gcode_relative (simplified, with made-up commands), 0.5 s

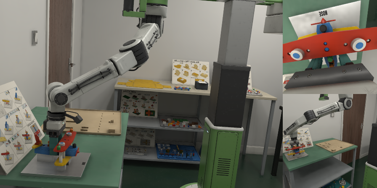R 678 432 63, 0 0 -100, 0 100 0, 50. Base. Camera 383 1546 528, -2 -98 -20, -100 0 7

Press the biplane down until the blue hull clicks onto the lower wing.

G91 G1 X0.2 Y0.0 Z14.2
